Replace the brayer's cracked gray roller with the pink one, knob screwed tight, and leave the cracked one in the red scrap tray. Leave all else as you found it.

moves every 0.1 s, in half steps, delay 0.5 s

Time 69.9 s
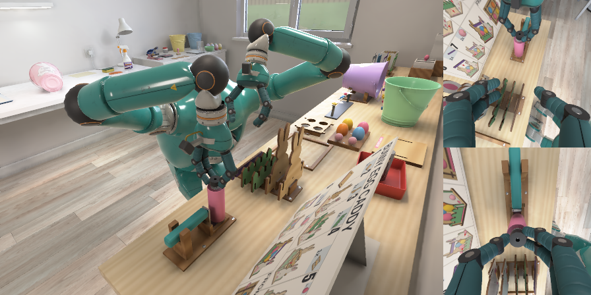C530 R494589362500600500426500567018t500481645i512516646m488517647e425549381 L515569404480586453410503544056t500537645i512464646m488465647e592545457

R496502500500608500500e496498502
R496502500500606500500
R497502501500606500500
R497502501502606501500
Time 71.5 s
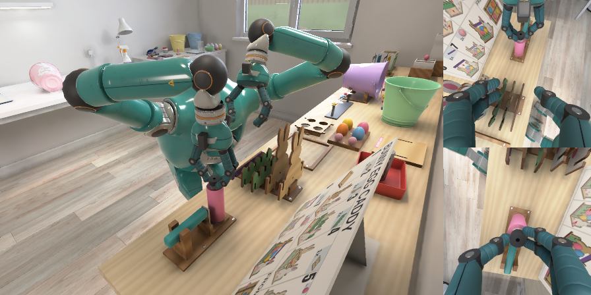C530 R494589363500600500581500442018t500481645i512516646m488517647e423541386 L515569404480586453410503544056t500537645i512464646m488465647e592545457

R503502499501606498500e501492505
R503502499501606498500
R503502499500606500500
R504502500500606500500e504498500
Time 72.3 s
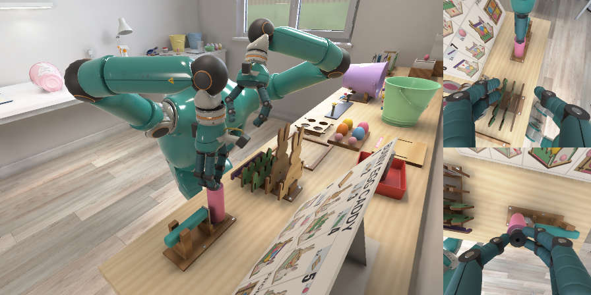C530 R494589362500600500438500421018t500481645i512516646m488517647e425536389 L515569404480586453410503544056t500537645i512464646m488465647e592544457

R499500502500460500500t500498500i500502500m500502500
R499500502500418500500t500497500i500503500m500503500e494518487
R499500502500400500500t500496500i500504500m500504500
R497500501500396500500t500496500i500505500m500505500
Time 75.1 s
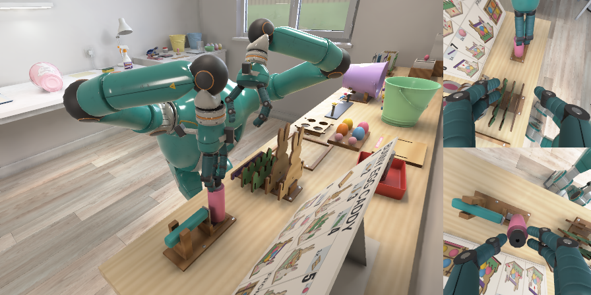C530 R494589362500600500507500600032t500475646i512524647m488524647e424548381 L515569404480586453410503544056t500537645i512464646m488465647e592544457

R500500500500438500500i500495500
R500500500500476500500t500505500i500495500m500494500
Ri500495500m500494500
Rt500499500i500495500m500494500
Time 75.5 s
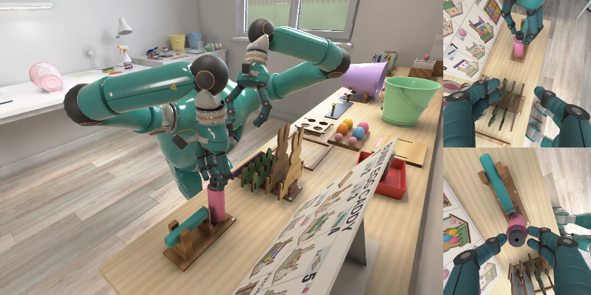C530 R494589362500600500435500576032t500475646i512524647m488524647e424549380 L515569404480586453410503544056t500537645i512464646m488465647e592545457

Rt500499500i500495500m500499500
Rt500507498i500498499m500497498
Rt500513496i500496498m500494498
R500500500500502500500m500494498
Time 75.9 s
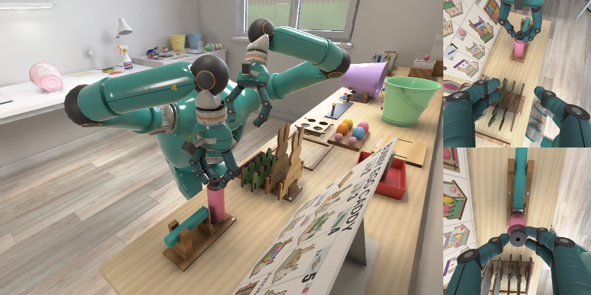C530 R494589362500600500416500555023t500479646i512519647m488519647e425549380 L515569404480586453410503544056t500537645i512464646m488465647e592545457

R500500500500516500500i500494498m500493498
R500500500500534500500i500492497m500492497
R498500499500564500500m500491497e498502499
R498500499500594500500
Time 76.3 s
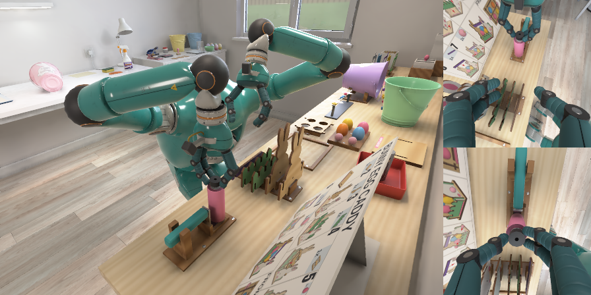C530 R494589362500600500417500555020t500480646i512517647m488517647e425549380 L515569404480586453410503544056t500537645i512464646m488465647e592545457

R498500499500606500500
R498500499500608500500
R498500499500610500500
R498500499500610500500e499498502
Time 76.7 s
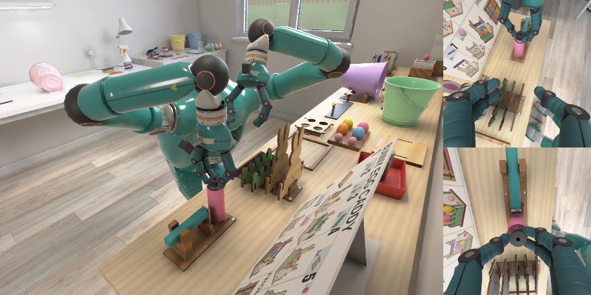C530 R494589362500600500435500576019t500481645i512517646m488517647e424549380 L515569404480586453410503544056t500537645i512464646m488465647e592544457

R498500499500608500500
R498500499502608501500
R497500501502608501500t500512496m500490497
R497500501500608500500t500513495i500491497
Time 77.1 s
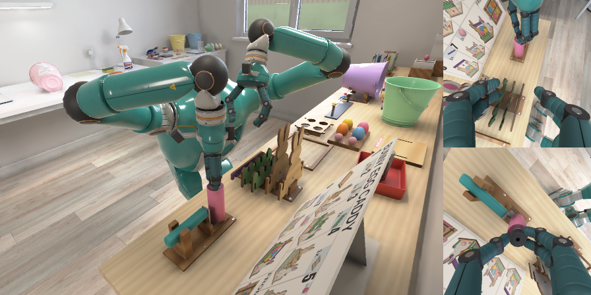C530 R494589362500600500510500599019t500481645i512517646m488517647e424547382 L515569404480586453410503544056t500537645i512464646m488465647e592544457

R497500501500608500500i500490497m500489496
R499500502500608500500e496498502
R499500502500608500500
R499500502501610498500
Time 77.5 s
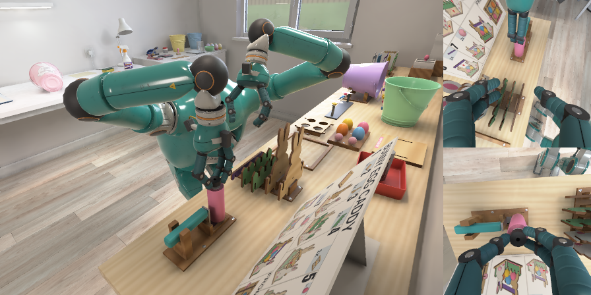C530 R494589362499600500580500560019t500481645i512517646m488517647e424546382 L515569404480586453410503544056t500537645i512464646m488465647e592545457

R499500502500608500500
R500500500500608500500
R500500500500610500500
R499500502503610499500e500494504
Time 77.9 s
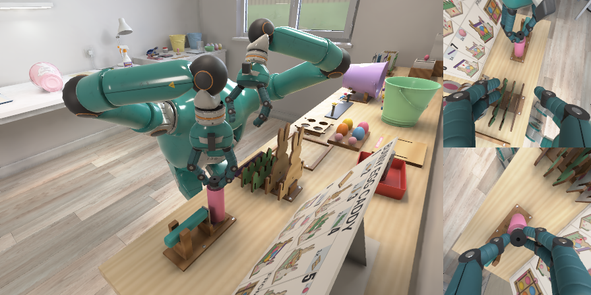C530 R493589362500600500599500483019t500481645i512518646m488517647e423544383 L515569404480586453410503544056t500537645i512464646m488465647e592545457

R500500500501608498500
R500500500500608500500
R502500501502608501500
R502500501502608501500
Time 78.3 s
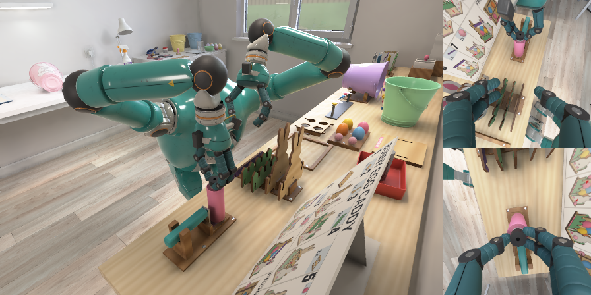C530 R494589363500600500546500411019t500481645i512517646m488517647e423542385 L515569404480586453410503544056t500537645i512464646m488465647e592545457

R501500498500608500500e501492505
R501500498500608500500
R501500498500608500500
R501500498500600500500t500510497i500493498m500492498
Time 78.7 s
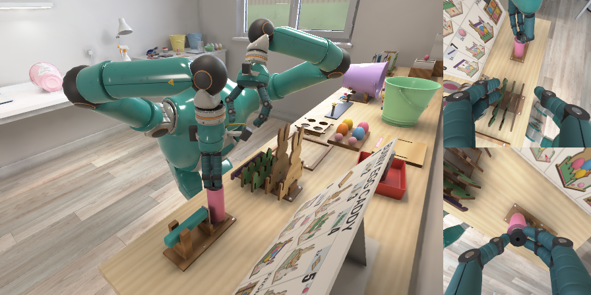C530 R494589363500600500476500403019t500481645i512517646m488517646e424539387 L515569404480586453410503544056t500537645i512464646m488465647e592545457

R500500500500562500500t500503499i500498499m500497499
R500500500500514500500t500499500i500501500m500501500
R500500500500460500500t500498500i500502500m500502500
R500500500500418500500t500497500i500503500m500503500
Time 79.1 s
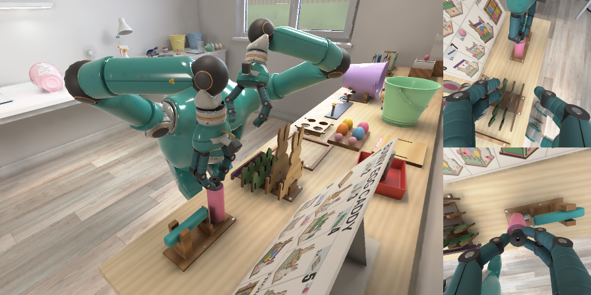C530 R494589362500600500413500451019t500481645i512517646m488517646e425537389 L515569404480586453410503544056t500537645i512464646m488465647e592544457

R499500502500400500500t500496500i500504500m500504500
R499500502500396500500t500496500i500504500m500505500e494518487
R499500502500396500500t500498500
R498500499500396500500i500502500
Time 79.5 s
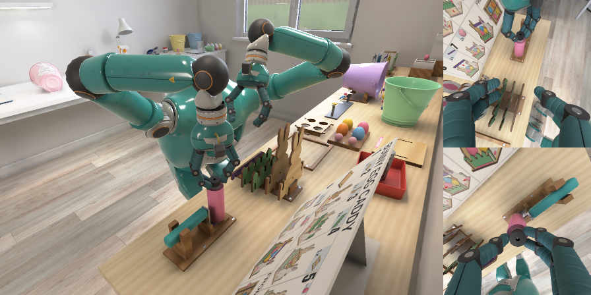C530 R494589362500600500407500464022t500479646i512519647m488518647e425536389 L515569404480586453410503544056t500537645i512464646m488465647e592544457

R498500499500398500500
R498500499498398499500
R500500500500398500500
R500500500500396500500
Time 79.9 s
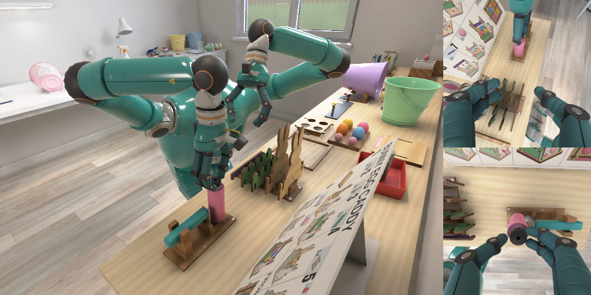C530 R494589363500600500468500405031t500475646i512523647m488523647e424539387 L515569404480586453410503544056t500537645i512464646m488465647e592545457

R500500500500396500500e499514490
R498500499500398500500
R498500499500398500500
R500500500498396499500
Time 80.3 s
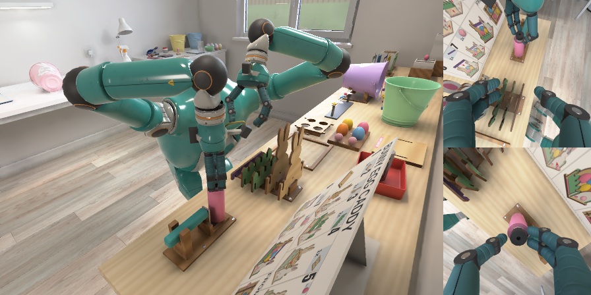C530 R494589363500600500543500410032t500475646i512524647m488524647e424541386 L515569404480586453410503544056t500537645i512464646m488465647e592544457

R501500498498396499500
R501500498499398502500
R501500498499398502500e502512492
R500500500500396500500
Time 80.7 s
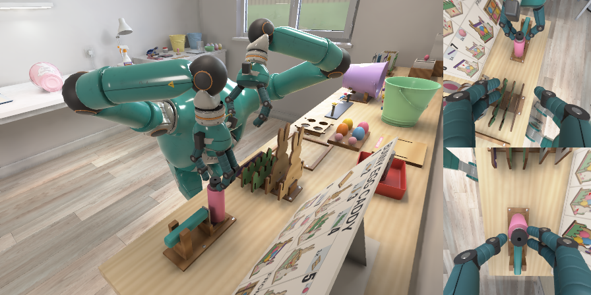C530 R493589362500600500594500467032t500475646i512524647m488524647e423543384 L515569404480586453410503544056t500537645i512464646m488465647e592544457

R498500499500396500500
R501500498500398500500
R503500499500398500500
R502500501498396499500
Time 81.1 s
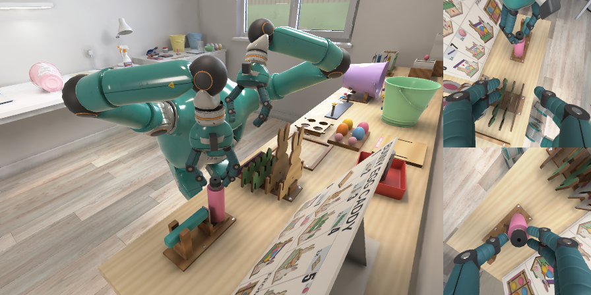C530 R494589362500600500594500533032t500475646i512524647m488524647e424545383 L515569404480586453410503544056t500537645i512464646m488465647e592544457

R500500500498396499500e501510494
R500500500500398500500
R501502498499396502500
R503500499498396499500
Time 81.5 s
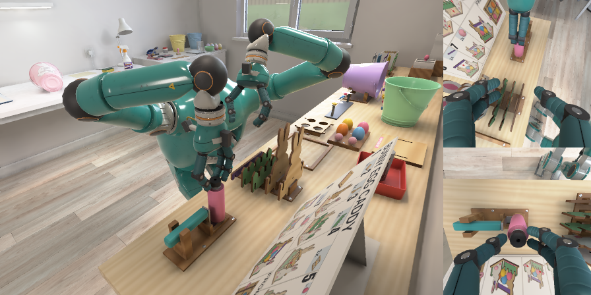C530 R494589362500600500534500594032t500475646i512524647m488524647e424547382 L515569404480586453410503544056t500537645i512464646m488465647e592544457

R502500501500396500500e501512494
R502500501500404500500t500505500i500495500m500495500
R500500500500440500500t500506500
R500500500500478500500t500506500i500495500m500495500
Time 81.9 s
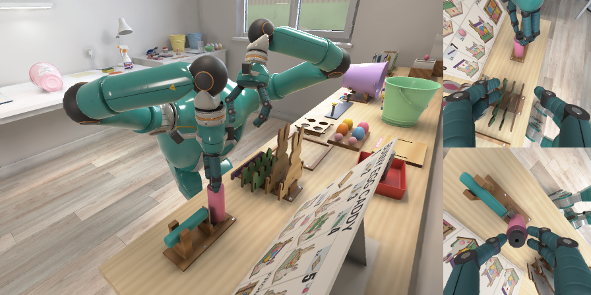C530 R494589362500600500458500591032t500475646i512524647m488524647e424548381 L515569404480586453410503544056t500537645i512464646m488465647e592544457

R500500500500496500500t500506500i500494500m500494500
Rt500501500i500495500m500494500
Rt500502499i500499499m500499499
Rt500508497i500496498m500496498
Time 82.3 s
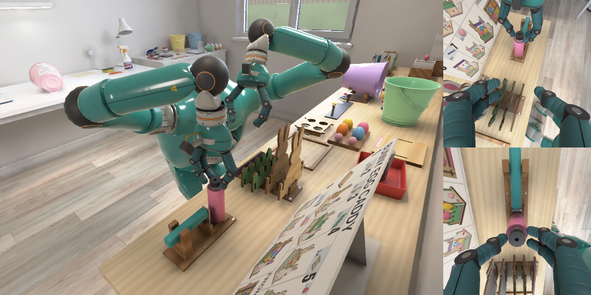C530 R494589362500600500417500556026t500478646i512521647m488521647e425550380 L515569404480586453410503544056t500537645i512464646m488465647e592545457

R500500500500502500500t500514495i500493497m500494497
R500500500500514500500t500515494i500490497m500490497
R500500500500534500500
R498500499500566500500
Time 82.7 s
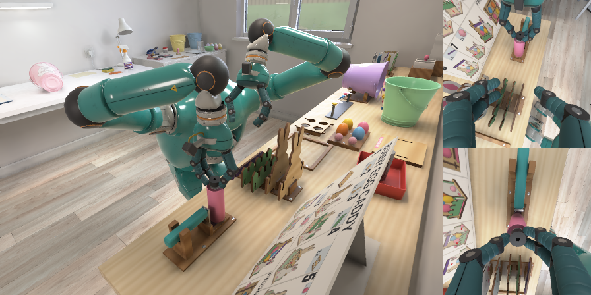C530 R494589362500600500416500554021t500479646i512517647m488518647e425550380 L515569404480586453410503544056t500537645i512464646m488465647e592545457

R497500498500594500500m500489496
R497500498500606500500e496496502
R497500498500608500500
R496500500500610500500
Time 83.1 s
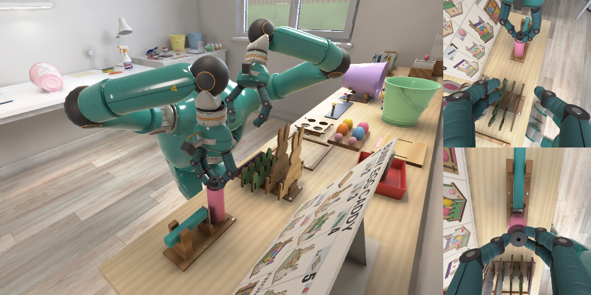C530 R494589362500600500428500569018t500483645i512518647m488518647e425550380 L515569404480586453410503544056t500537645i512464646m488465647e592545457

R496500500500610500500
R496500500500608500500e496496502
R496500500500608500500
R496500500500610500500
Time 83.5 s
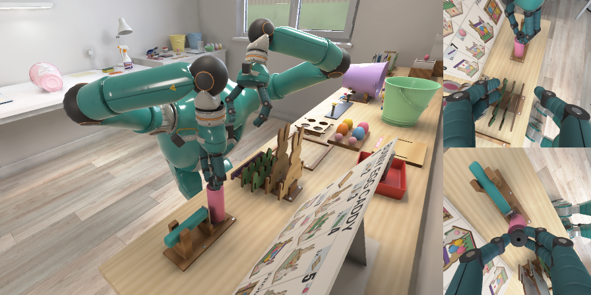C530 R494589362500600500498500600018t500483645i512518647m488518647e424548381 L515569404480586453410503544056t500537645i512464646m488465647e592544457

R496500502500610500500
R496500502500608500500
R497500501501610498500e498496503
R499500502502608501500i500489496
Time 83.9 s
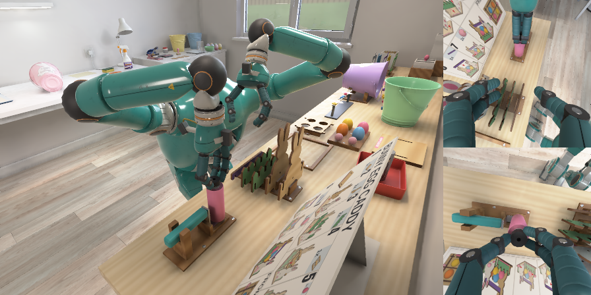C530 R493589362500600500564500577018t500483645i512518647m488518647e423547382 L515569404480586453410503544056t500537645i512464646m488465647e592544457

R499500502502608501500
R499500502500608500500
R499500502500610500500e500494504
R499500502502610501500
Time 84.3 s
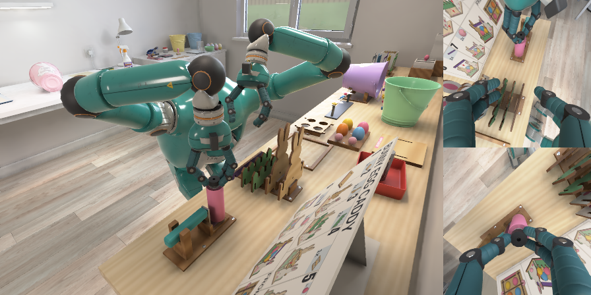C530 R493589362500600500600500504018t500483645i512518647m488518646e422545383 L515569404480586453410503544056t500537645i512464646m488465647e592544457

R501500503502608501500
R502500501500608500500
R502500501500608500500
R502500501502610501500e504492505
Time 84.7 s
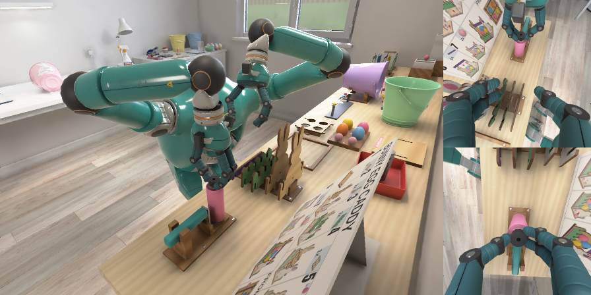C530 R493589363500600500564500423018t500483645i512518646m488518646e422543385 L515569404480586453410503544056t500537645i512464646m488465647e592545457

R503500499501610498500
R504500498500608500500
R503500499500608500500
R503498499501608498500
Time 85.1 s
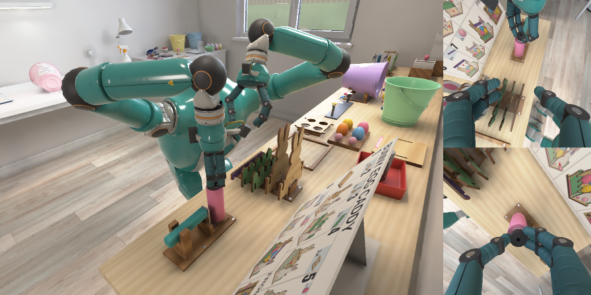C530 R493589363500600500497500400018t500482645i512517646m488518646e423540386 L515569404480586453410503544056t500537645i512464646m488465647e592545457

R501498498501602498500t500510497i500492498m500492498e503492506
R501500498500562500500t500503499i500497499m500497499
R501500498500514500500t500499500i500501500m500501500
R500500500500460500500t500498500i500502500m500502500
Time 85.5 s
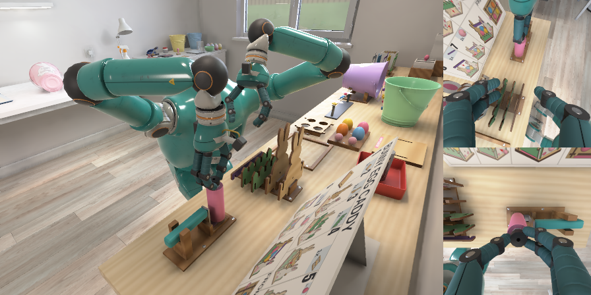C530 R494589363500600500418500442018t500482645i512517646m488518646e424538388 L515569404480586453410503544056t500537645i512464646m488465647e592545457

R498500499500418500500t500497500i500503500m500503500
R497500501499400502500t500496500i500504500m500504500
R499500502499396502500t500495500i500504500m500505500
R500500500500396500500m500503500
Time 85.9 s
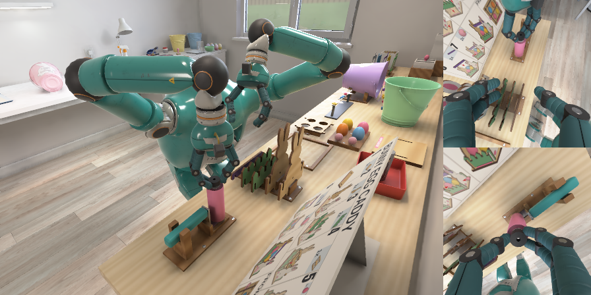C530 R494589363500600500404500470021t500481646i512519647m488519647e424537389 L515569404480586453410503544056t500537645i512464646m488465647e592545457

R498500499500396500500t500498500
R498500499500398500500e498516487
R498500499500396500500
R498500499500396500500
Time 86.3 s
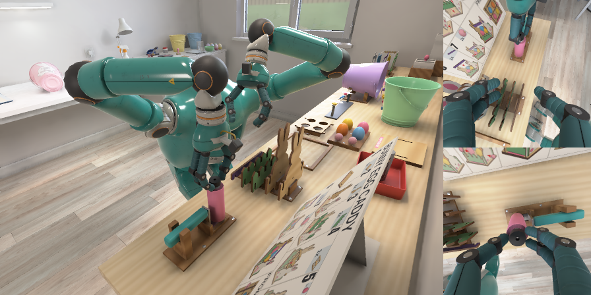C530 R494589363500600499442499419029t500477646i512522647m488523647e424539388 L515569404480586453410503544056t500537645i512464646m488465647e592545457

R500500500499398502500
R500500500499398502500
R498500499500396500500
R498500499500396500500
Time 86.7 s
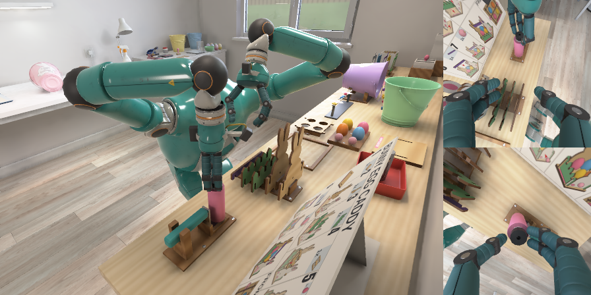C530 R494589363500600500516500401032t500475646i512524647m488524647e423542385 L515569404480586453410503544056t500537645i512464646m488465647e592544457

R500500500500398500500e501514491
R501500498500398500500
R499500497500396500500
R500500500500396500500
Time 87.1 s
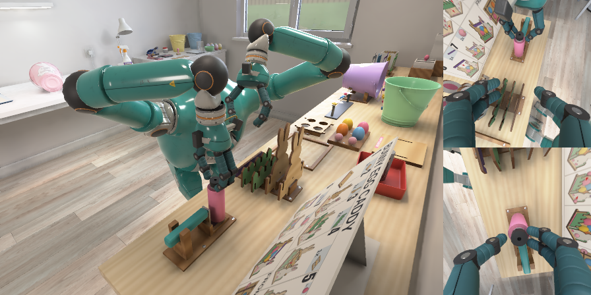C530 R493589362500600500581500441032t500475646i512524647m488524647e423543384 L515569404480586453410503544056t500537645i512464646m488465647e592545457

R500500500500396500500
R501500498498396499500
R501500498498396499500
R503502499499398502500e505512491
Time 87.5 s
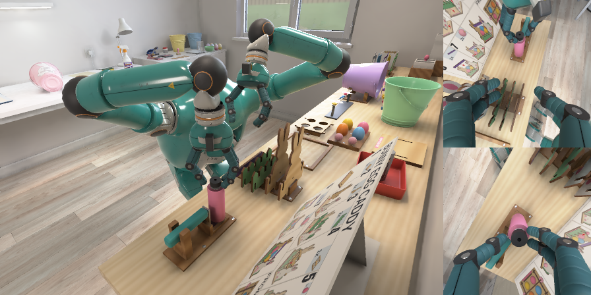C530 R493589362500600500599500515032t500475646i512524647m488524647e423545383 L515569404480586453410503544056t500537645i512464646m488465647e592545457

R503500499499398502500
R501500498500398500500
R500500500500396500500
R502500501498396499500
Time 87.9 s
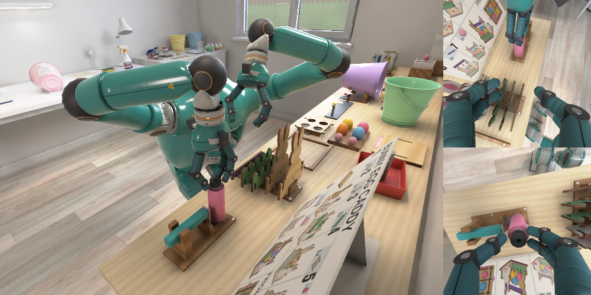C530 R493589362500600500559500580032t500475646i512524647m488524647e423546382 L515569404480586453410503544056t500537645i512464646m488465647e592545457

R502500501498396499500
R500500500500398500500e501510494
R500500500499404502500t500505500i500496500m500496500
R500500500499438502500t500506500i500495500m500495500
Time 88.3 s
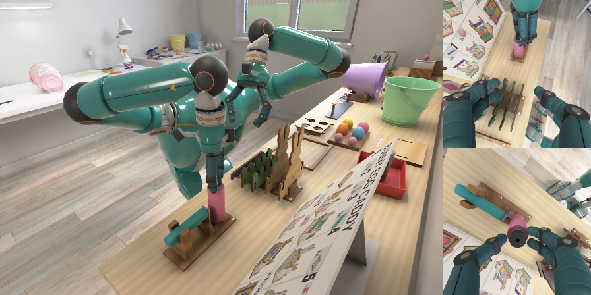C530 R494589362500600500476500597032t500475646i512524647m488524647e424548381 L515569404480586453410503544056t500537645i512464646m488465647e592544457

R501500503500476500500t500506500i500495500m500495500
Rt500501500i500495500m500495500
Ri500495500m500495500
Ri500494500m500499500
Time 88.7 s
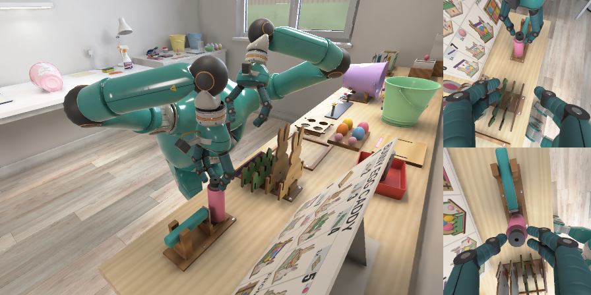C530 R494589362500600500422500562031t500475646i512523647m488524647e424550380 L515569404480586453410503544056t500537645i512464646m488465647e592544457

Rt500507498i500498499m500498499
R500500500500502500500t500513496i500496498m500495498
R500500500500516500500m500494498
R500500500500534500500i500494498m500493498
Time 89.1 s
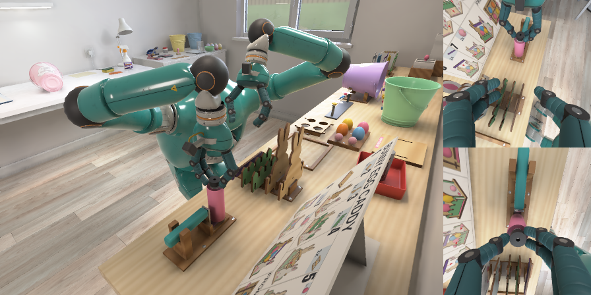C530 R494589362500600500415500553022t500479646i512518647m488518647e424550380 L515569404480586453410503544056t500537645i512464646m488465647e592544457

R498500499500566500500i500493497m500491497
R498500499500594500500i500492497e499498502
R498500499500606500500
R498500499500608500500t500511496
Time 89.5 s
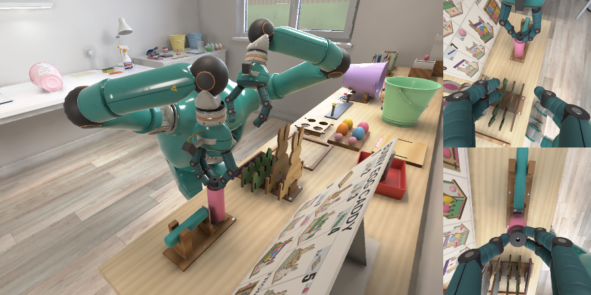C530 R494589362500600500420500561019t500481645i512518647m488518647e424550380 L515569404480586453410503544056t500537645i512464646m488465647e592544457

R498500499500608500500
R497500501501608498500m500491497
R497500501501610498500e496498502
R497500501500608500500
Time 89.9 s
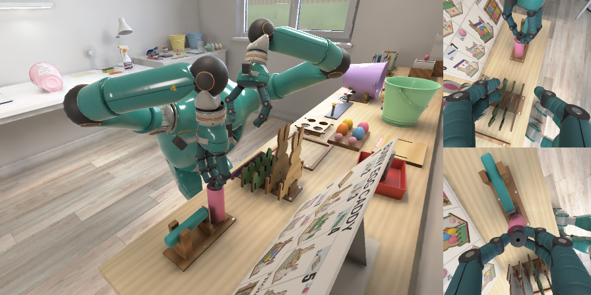C530 R494589362500600500478500598019t500481645i512517646m488518647e424549381 L515569404480586453410503544056t500537645i512464646m488465647e592545457

R497500501502608501500t500512496m500490497
R499500502502610501500i500491497
R499500502500610500500t500513495i500490497m500489496
R499500502500608500500e496496502
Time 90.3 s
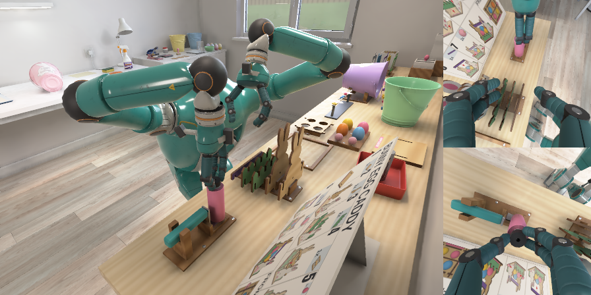C530 R493589362500600500548500588019t500481645i512517646m488518647e423547382 L515569404480586453410503544056t500537645i512464646m488465647e592545457

R499500502500608500500
R499500502500610500500
R499500502500610500500
R500500500501608498500
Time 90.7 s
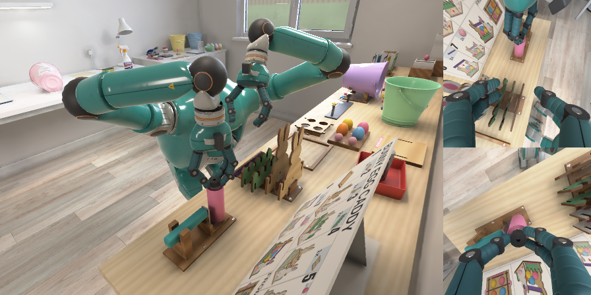C530 R493589362500600500597500525019t500482645i512517646m488518647e423545383 L515569404480586453410503544056t500537645i512464646m488465647e592545457

R500500500501608498500e500494504
R502500501500608500500
R502500501502608501500
R502500501502610501500
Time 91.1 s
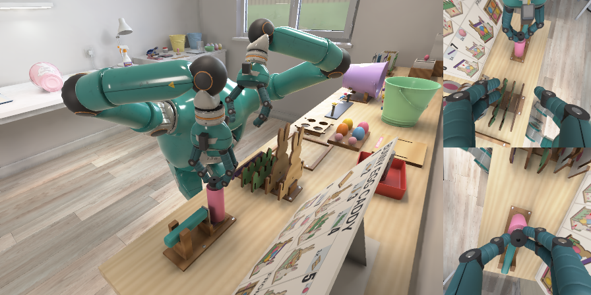C530 R493589363500600500584500446019t500482645i512517646m488518646e423543384 L515569404480586453410503544056t500537645i512464646m488465647e592544457

R501500498500610500500e502494504
R501500498500608500500
R501500498501608498500
R503500499501610498500
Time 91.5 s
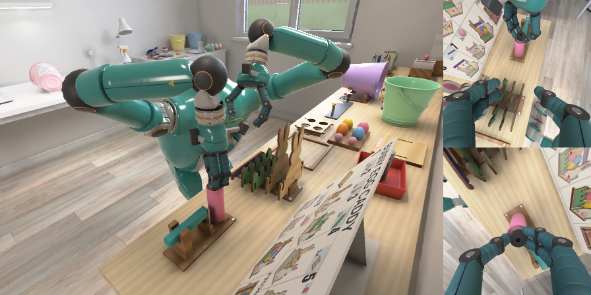C530 R494589363500600500508500400018t500482645i512517646m488518646e423541386 L515569404480586453410503544056t500537645i512464646m488465647e592545457

R501500498500608500500
R501500498500600500500t500510497i500493498m500492498
R500500500500562500500t500503499i500498499m500497499
R500500500500514500500t500499500i500501500m500501500
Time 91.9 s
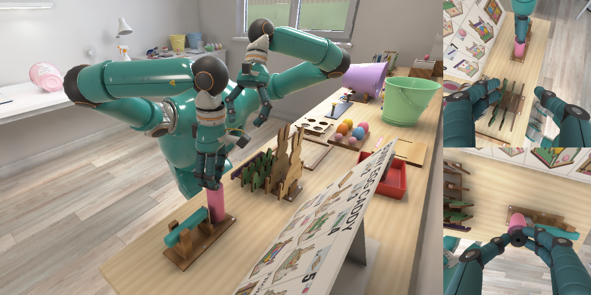C530 R494589363500600500440500420018t500482645i512517646m488518646e424539387 L515569404480586453410503544056t500537645i512464646m488465647e592544457

R500500500500458500500t500498500i500502500m500502500e498512492
R500500500500416500500t500497500i500503500m500503500
R499500502500400500500t500496500i500504500m500504500
R499500502500398500500t500495500i500505500m500504500
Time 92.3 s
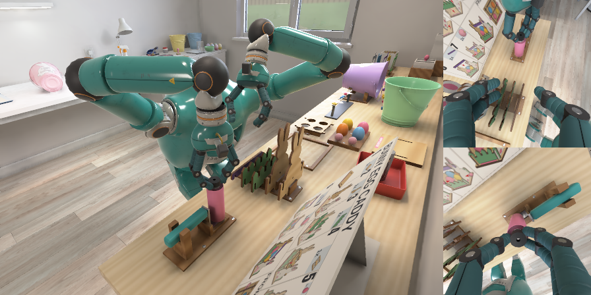C530 R494589362500600500403500476020t500481646i512518647m488519647e425536389 L515569404480586453410503544056t500537645i512464646m488465647e592544457

R497502501499398502500t500497500i500503500
R498500499500398500500m500501500
R500500500500396500500
R500500500498396499500
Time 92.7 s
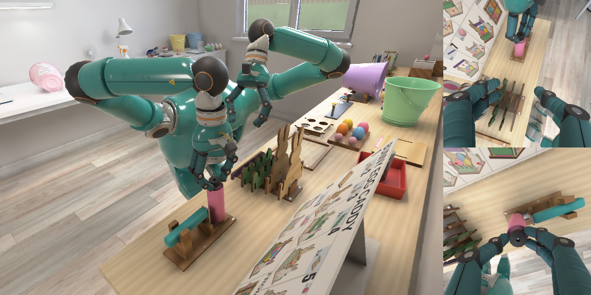C530 R494589363500600500427500431026t500478646i512521647m488522647e424539388 L515569404480586453410503544056t500537645i512464646m488465647e592545457

R498500499500396500500e497514489
R498500499500396500500
R498500499500396500500
R500500500499396502500
